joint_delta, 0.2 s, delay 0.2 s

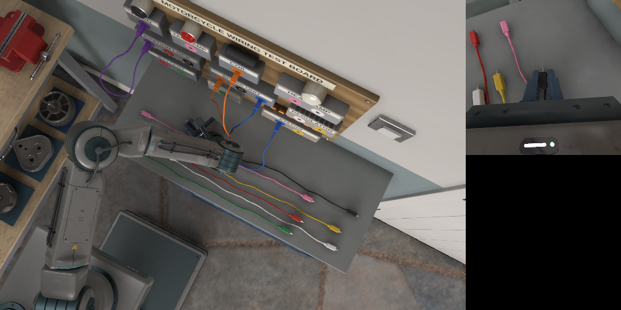R joints -20 71 -56 100 103 93 -149, 608 -13 21, 25 69 -68, 94 -34 1, 11. Torso joints 615. Base. Camera 398 -256 1335, 14 7 -99, 45 -89 0

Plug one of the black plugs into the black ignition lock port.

R430413451673516483503489 B500500500
